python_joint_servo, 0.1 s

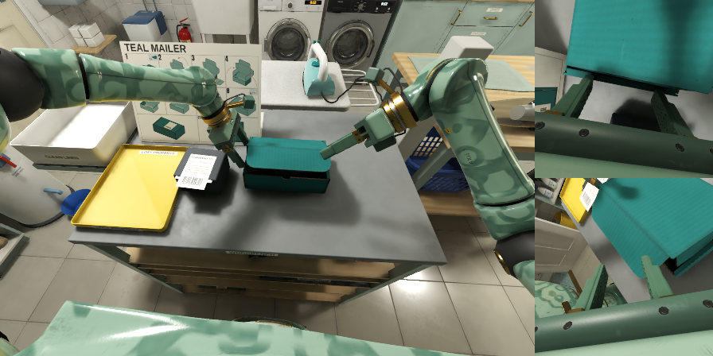R joints 52 30 -32 103 124 -112 35, 464 -90 197, -5 71 -71, 79 -40 -46, 46. L joints 100 30 -118 79 135 -58 -38, 547 124 79, 1 -39 -92, -100 -2 -1, 79. Torso joints 358. Base. Head 6 53. Camera 131 8 526, 59 7 -80, 11 -99 0
right.servo_j([0.899, 0.529, -0.555, 1.798, 2.172, -1.948, 0.616])
right.gripper.move(0.046)
left.servo_j([1.753, 0.521, -2.064, 1.375, 2.358, -1.016, -0.670])
left.gripper.move(0.079)
torso.move(0.358)
base.move(0.000, 0.000, 0.000)
head.move(0.112, 0.930)

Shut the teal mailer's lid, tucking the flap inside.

right.servo_j([1.021, 0.480, -0.697, 1.881, 2.027, -2.040, 0.656])
left.servo_j([1.745, 0.511, -2.076, 1.370, 2.337, -1.000, -0.664])
